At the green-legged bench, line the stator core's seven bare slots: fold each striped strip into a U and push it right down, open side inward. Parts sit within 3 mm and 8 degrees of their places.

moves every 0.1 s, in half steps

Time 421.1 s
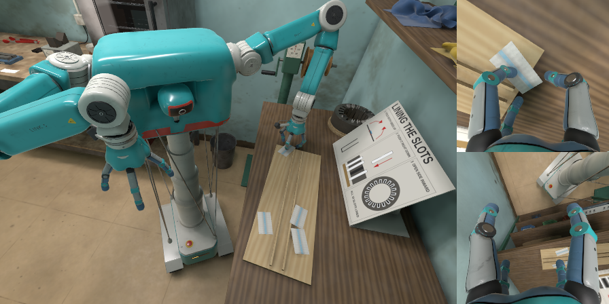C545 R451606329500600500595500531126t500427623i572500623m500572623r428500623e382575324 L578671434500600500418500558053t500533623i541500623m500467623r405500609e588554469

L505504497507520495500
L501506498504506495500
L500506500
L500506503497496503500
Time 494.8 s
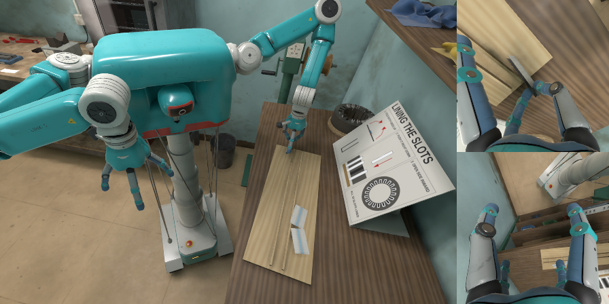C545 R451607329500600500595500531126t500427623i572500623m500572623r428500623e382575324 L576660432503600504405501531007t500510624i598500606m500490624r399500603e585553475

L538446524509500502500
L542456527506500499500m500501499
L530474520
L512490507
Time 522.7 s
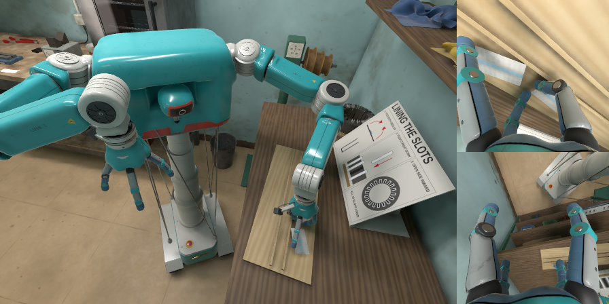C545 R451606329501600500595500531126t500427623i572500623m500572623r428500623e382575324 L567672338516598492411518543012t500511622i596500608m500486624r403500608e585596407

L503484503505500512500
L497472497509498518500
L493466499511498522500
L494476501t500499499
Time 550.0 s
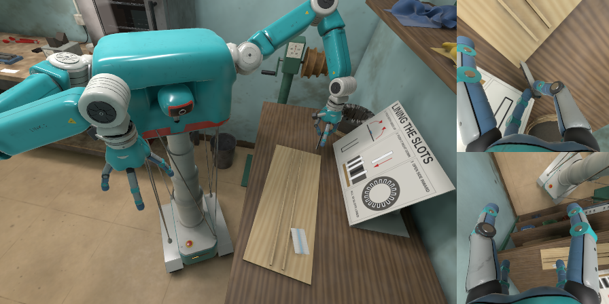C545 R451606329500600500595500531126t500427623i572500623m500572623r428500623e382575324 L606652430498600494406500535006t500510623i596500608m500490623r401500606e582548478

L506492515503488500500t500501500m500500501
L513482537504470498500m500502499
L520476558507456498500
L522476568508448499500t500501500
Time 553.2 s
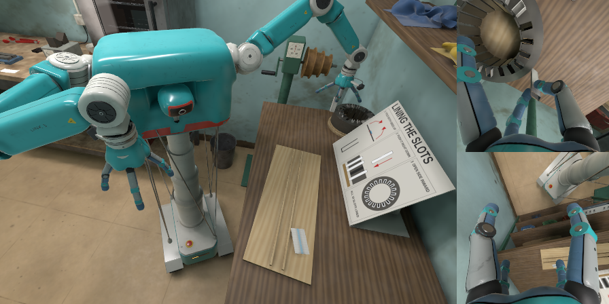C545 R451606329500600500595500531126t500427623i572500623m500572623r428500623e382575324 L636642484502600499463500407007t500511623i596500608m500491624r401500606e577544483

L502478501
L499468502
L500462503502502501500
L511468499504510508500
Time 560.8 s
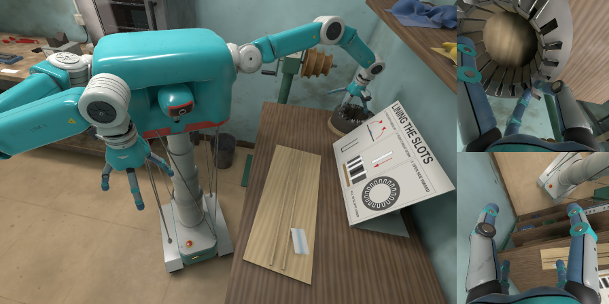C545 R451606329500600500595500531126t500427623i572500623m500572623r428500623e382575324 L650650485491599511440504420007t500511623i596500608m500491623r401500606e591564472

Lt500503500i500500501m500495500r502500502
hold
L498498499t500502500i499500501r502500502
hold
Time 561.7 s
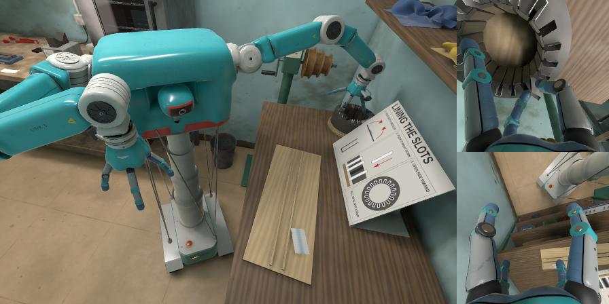C545 R451606329500600500595500531126t500427623i572500623m500572623r428500623e382575324 L650649485491599512440504420014t500514623i593500611m500486623r404500608e590564472

L499474502
L500474503501500498500
L499482507505506494500
L498488514510512488500
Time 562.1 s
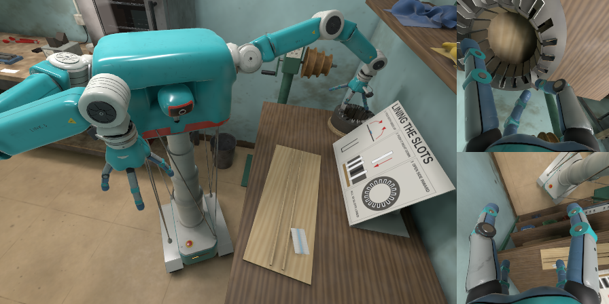C545 R451606329500600500595500531126t500427623i572500623m500572623r428500623e382575324 L650645485493599513439506421014t500514623i593500611m500486624r404500608e589560473

L496488517513516485500
L496490517513516485500
L497502510509510489500
L499514504
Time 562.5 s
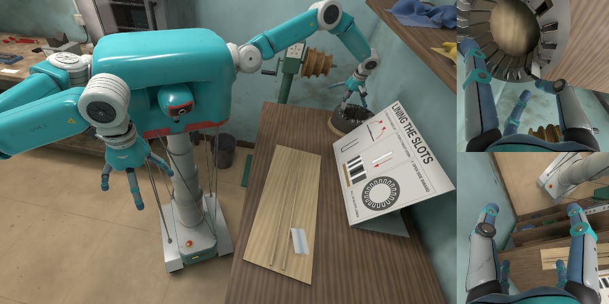C545 R451606329500600500595500531126t500427623i572500623m500572623r428500623e382575324 L650644489505597522433520429014t500514623i593500611m500486624r404500608e586553475

L500520503
L500522503
L499522502
L497522500
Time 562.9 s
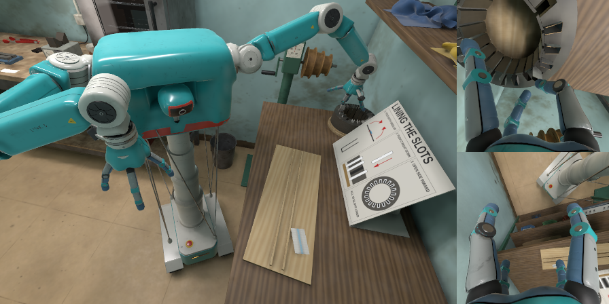C545 R451606329500600500595500531126t500427623i572500623m500572623r428500623e382575324 L650649489505597523433520429014t500514623i593500611m500486624r404500608e587556475

L499518502
L499512502
L499508502
L499506502t500501501
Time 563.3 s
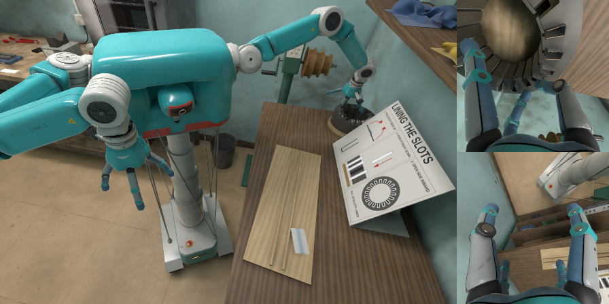C545 R451606329500600500595500531126t500427623i572500623m500572623r428500623e382575324 L650652489505597522433520429013t500512622i593500611m500486624r404500608e588558474

hold
L500502503t500503502
L500492503t500504502
L502480501t500505502
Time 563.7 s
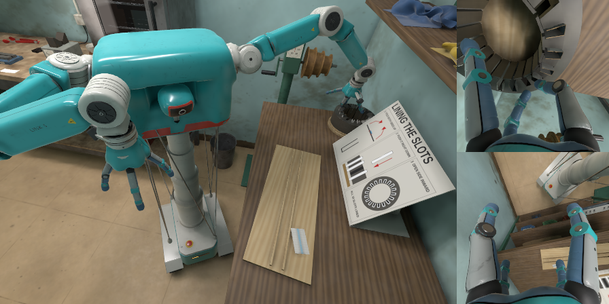C545 R451607329500600500595500531126t500427623i572500623m500572623r428500623e382575324 L650651489505597522433520429013t500513623i593500611m500486624r404500608e588558474

L509478489498500496500
L518484478496500492500t500501500
L518498476498500490500t500499500
L515512479498500490500t500498499
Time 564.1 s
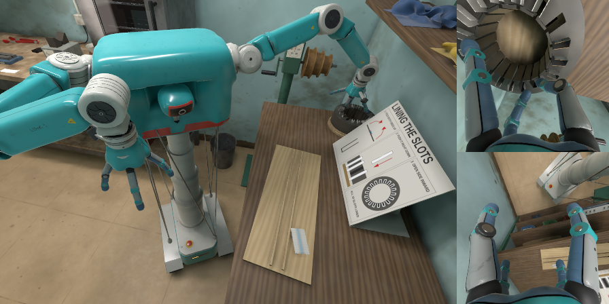C545 R451606329500600500595500531126t500427623i572500623m500572623r428500623e382575324 L653649484510597521434522428015t500515624i593500611m500486624r404500608e587557474

L507520488498500490500
L500520497498502493500
L499512502
hold
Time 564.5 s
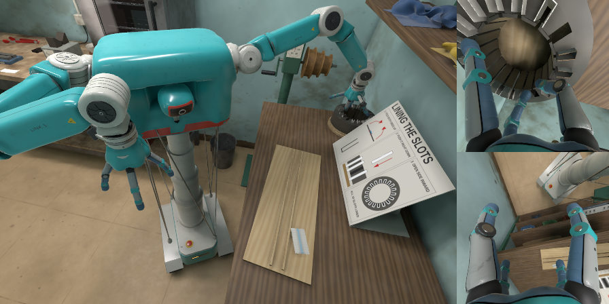C545 R451606329500600500595500531126t500427623i572500623m500572623r428500623e382575324 L654653483514597520434524428014t500514623i593500611m500486624r404500608e588558474

hold
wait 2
L498498506
L495500512501498498500
L494500513
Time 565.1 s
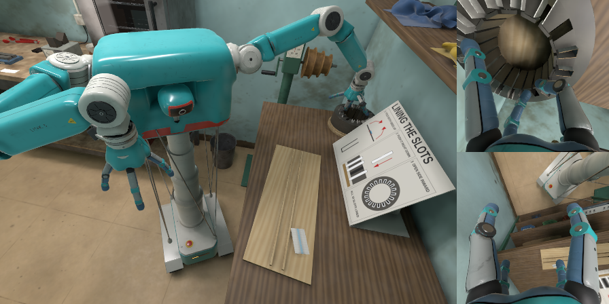C545 R451606329500600500595500531126t500427623i572500623m500572623r428500623e382575324 L653653484514597520435525428014t500514623i593500611m500486624r404500608e588558474

L495498509500500500500
L495498509
L499498507
L501498506
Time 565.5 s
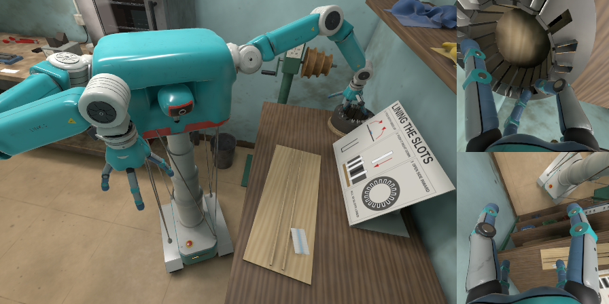C545 R451606329500600500595500531126t500427623i572500623m500572623r428500623e382575324 L653653486514597520435525428014t500514623i593500611m500486624r404500608e588557474

L501498506
hold
L497498503
L497498500
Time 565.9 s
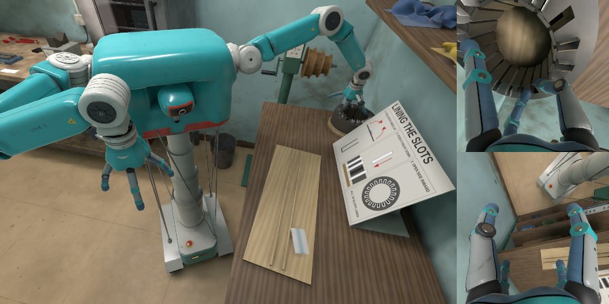C545 R451606329500600500595500531126t500427623i572500623m500572623r428500623e382575324 L653653486514597520435525428014t500514623i593500611m500486624r404500608e588557474

L497498497
L495498493t500500501
L495498493
L497496495
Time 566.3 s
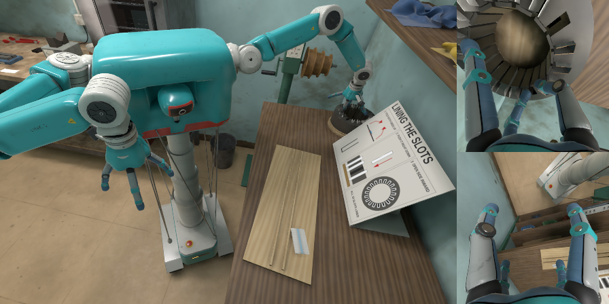C545 R451606329500600500595500531126t500427623i572500623m500572623r428500623e382575324 L652653485514597520435525428013t500513623i593500611m500486624r404500608e587557474

L497498495
L499498494
L505494494
L507482495t500502500
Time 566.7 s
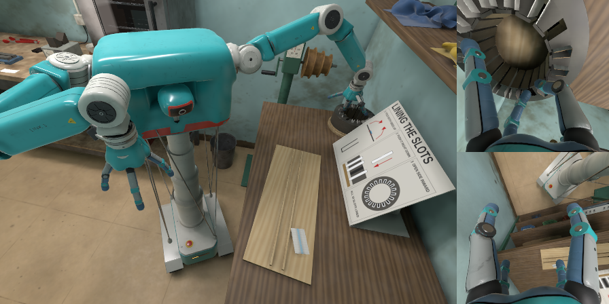C545 R451606329500600500595500531126t500427623i572500623m500572623r428500623e382575324 L652653484514597520435525428014t500513624i593500611m500486624r404500608e587557474

L507470498t500501500
L505458504501500506500
L504454508502500510500
L505452509503500513500
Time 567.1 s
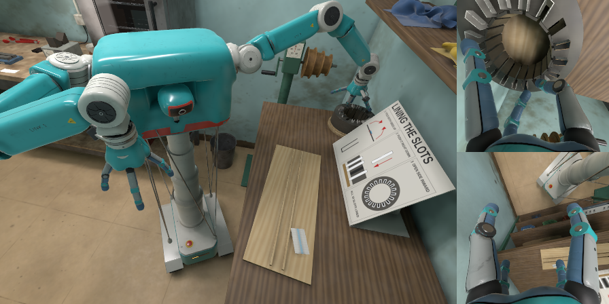C545 R451606329501600500595500531126t500427623i572500623m500572623r428500623e382575324 L653645484511597521434523428015t500514624i593500611m500486624r404500608e586555475

L504456511503500513500
L502472507501500508500
hold
hold
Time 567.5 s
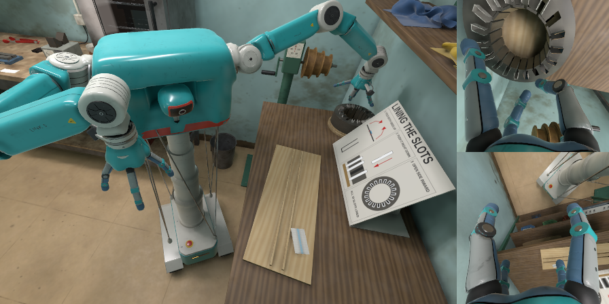C545 R451606329500600500595500531126t500427623i572500623m500572623r428500623e382575324 L654639486505597522433519429015t500514624i593500611m500486624r404500608e587555475

L499498502
hold
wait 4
L502498501
hold
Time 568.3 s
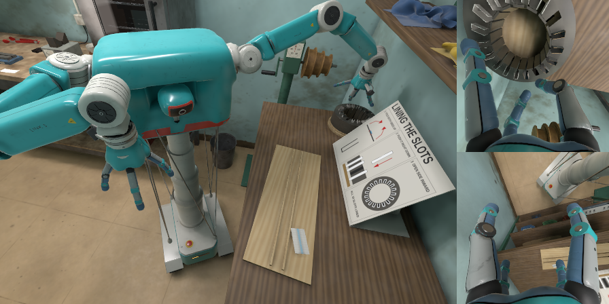C545 R451606329500600500595500531126t500427623i572500623m500572623r428500623e382575324 L654639486505597522433519429015t500514624i593500611m500486624r404500608e586555475

hold
hold
L473498485500504500500e487482515
L447500467499506502500
L426498454497510500500
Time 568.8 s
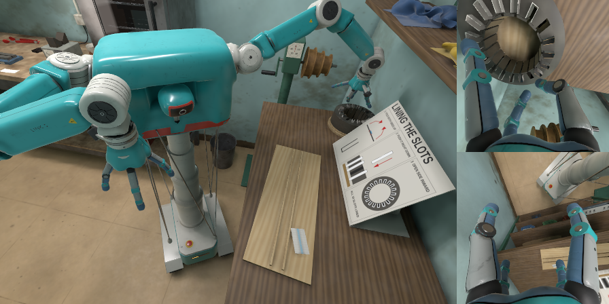C545 R451606329500600500595500531126t500427623i572500623m500572623r428500623e382575324 L649640482505598521431519430015t500514624i593500611m500486624r404500608e584551477

L416500448496512499500
L412500440494512501500
L413502436496512502500
L417504431496512502500
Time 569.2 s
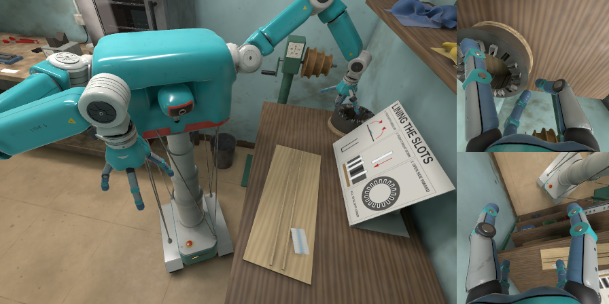C545 R451606329500600500595500531126t500427623i572500623m500572623r428500623e382575324 L633640471507598519426518436015t500514624i593500611m500486624r404500608e576540480

L421506426496512502500
L426508423495514503500
L432510420495514503500
L436512418496512502500
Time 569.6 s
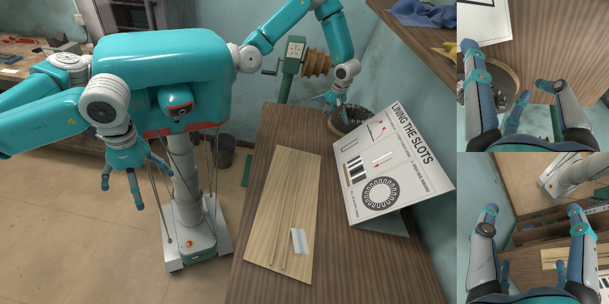C545 R451606329500600500595500531126t500427623i572500623m500572623r428500623e382575324 L615642453508599515419515444015t500514624i593500611m500486624r404500608e574537478

L438514415496512502500
L441514412496512502500e526528490
L444514411496514502500
L446514408496514502500
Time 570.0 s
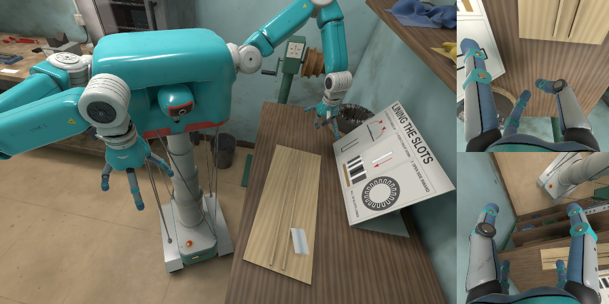C545 R451607329500600500595500531126t500427623i572500623m500572623r428500623e382575324 L603645436508599512414513450015t500514624i593500611m500486624r404500608e579542475

L448514410496512502500
L450514407496512502500
L453514406496514502500
L456512406496514502500
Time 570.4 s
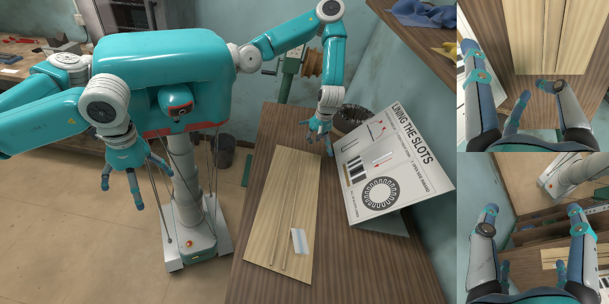C545 R451606329501600500595500531126t500427623i572500623m500572623r428500623e382575324 L591649413508599508409511460015t500514624i593500611m500486624r404500608e589556469

L457512405496514502500
L458512403496512502500
L458512403496512502500
L461512403496514502500e515582419
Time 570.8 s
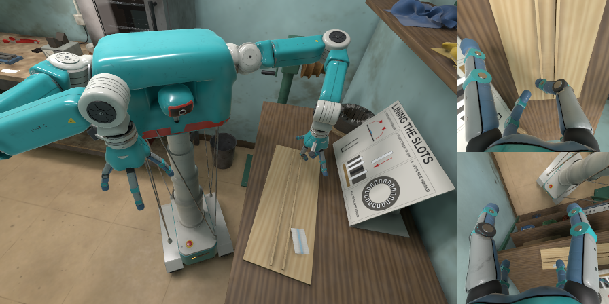C545 R451606329501600500595500531126t500427623i572500623m500572623r428500623e382575324 L582652392507600505406508468015t500514624i593500611m500486624r404500608e596577456

L462512401496514502500e504572410
L465512401496514502500e496564408
L465512401496514502500
L468512401496512502500
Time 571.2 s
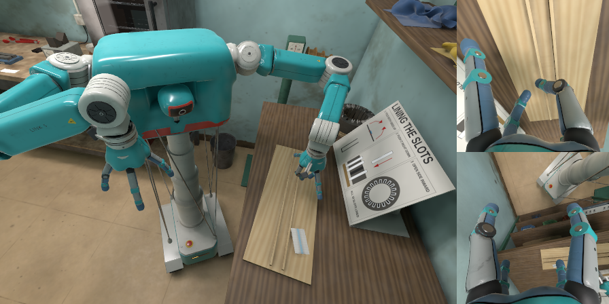C545 R451607329500600500595500531126t500427623i572500623m500572623r428500623e382575324 L574655370505600502403506478015t500514624i593500611m500486624r404500608e596591436

L468512401496512502500
L469512399496514502500
L469512399496514502500
L472512399494512501500
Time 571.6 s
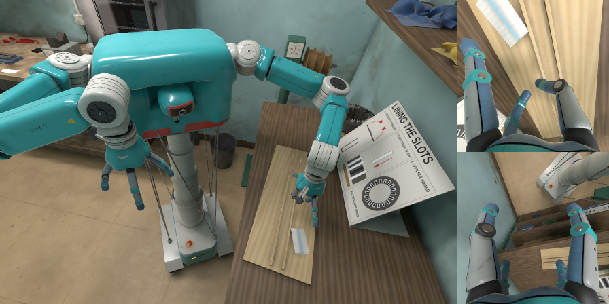C545 R451606329500600500595500531126t500427623i572500623m500572623r428500623e382575324 L568659348503600500401503487015t500514624i593500611m500486624r404500608e589599417

L475514399494512501500
L481514398496514502500
L484514401496514502500
L487514409496512502500
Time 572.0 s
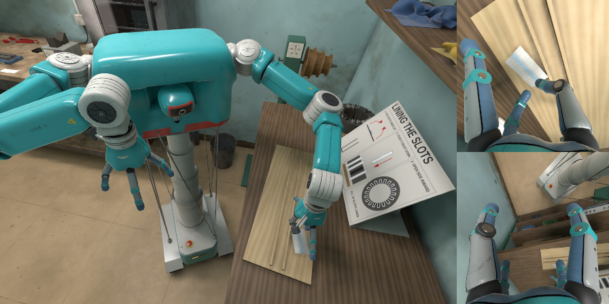C545 R451607329500600500595500531126t500427623i572500623m500572623r428500623e382575324 L563662326502600497400501497015t500514624i593500611m500486624r404500608e577602398

L492514418496510502500
L497510435497508500500
L498506452497506500500
L500502474
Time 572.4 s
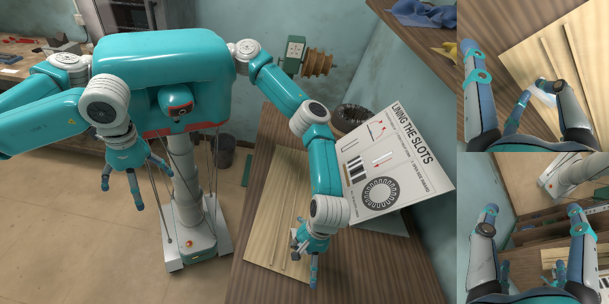C545 R451607328500600500595500531126t500427623i572500623m500572623r428500623e382575324 L562665311500600496400500503015t500514624i593500611m500486624r404500608e563602385

L501498493
hold
hold
hold
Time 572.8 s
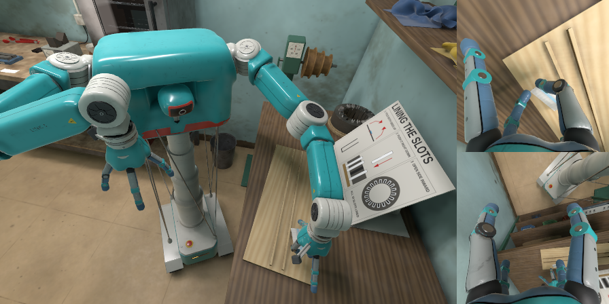C545 R451606329500600500595500531126t500427623i572500623m500572623r428500623e382575324 L562666310500600496400500503015t500514624i593500611m500486624r404500608e562602384

L502518504500496497500
L505534507501494496500
L503532505
L502520504500498500500
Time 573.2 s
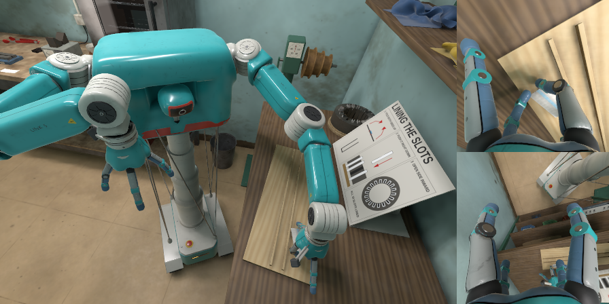C545 R451607329500600500595500531126t500427623i572500623m500572623r428500623e382575324 L562671311502600496400502501015t500514624i593500611m500486624r404500608e560604384

L501508506
L500502510
L500502516500504500500
L499502520501508498500t500501500
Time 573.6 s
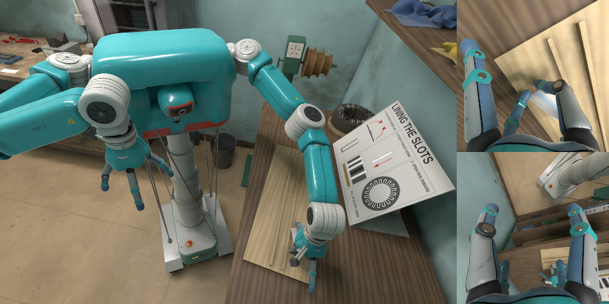C545 R451607328500600500595500531126t500427623i572500623m500572623r428500623e382575324 L562672312501600495400501501013t500513623i593500611m500487623r404500608e562605385

L496502523501512498500
L495502527500514500500m500499500
L494502532502518501500t500502501
L496502536502522501500
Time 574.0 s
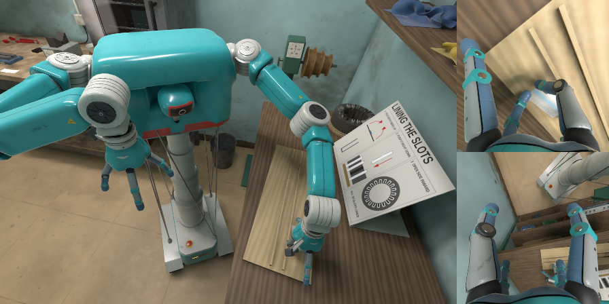C545 R451607329500600500595500531126t500427623i572500623m500572623r428500623e382575324 L562672316502600495401502512013t500513622i593500611m500487623r404500608e567606390

L498502543502528501500
L502502551500532500500t500503501m500499500
L508502559501528498500
L516502568503520500500t500503502m500499500
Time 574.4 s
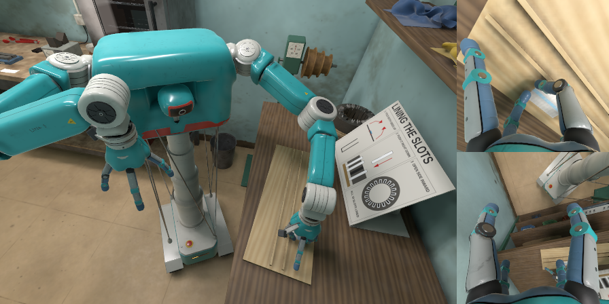C545 R451607329501600500595500531126t500427623i572500623m500572623r428500623e382575324 L562672324501600495405502530013t500513622i593500611m500486623r404500608e575606398

L525502573t500503502
L530502574502500501500
L531504575502496501500
L530504577
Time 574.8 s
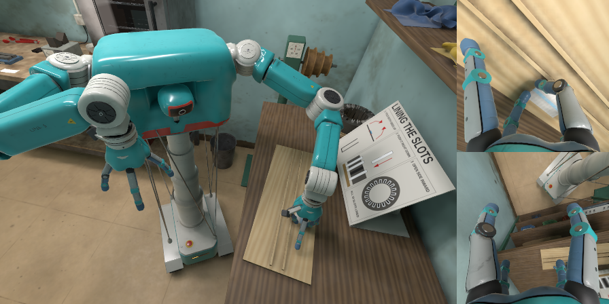C545 R451606329501600500595500531126t500427623i572500623m500572623r428500623e382575324 L567672339500600495406502535015t500513623i593500611m500485623r404500608e585604411

L529504578503496500500t500503502m500501500
L529504578
L527504577t500504502
L526504579
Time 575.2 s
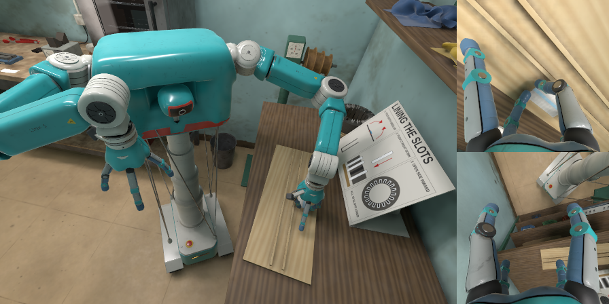C545 R451607329501600500595500531126t500427623i572500623m500572623r428500623e382575324 L573672354500600495406502533014t500513623i593500611m500486623r404500608e591601425

L526504579
L527504580
L527504580
L526504579
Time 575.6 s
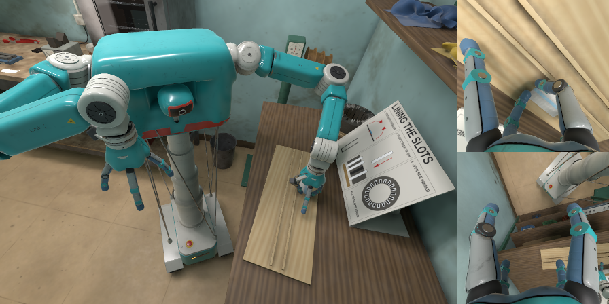C545 R451607329501600500595500531126t500427623i572500623m500572623r428500623e382575324 L579672369501600495406502533014t500514623i593500611m500486623r404500608e595595439

L526504579
L527504580
L527504580
L527504577502500501500t500504501
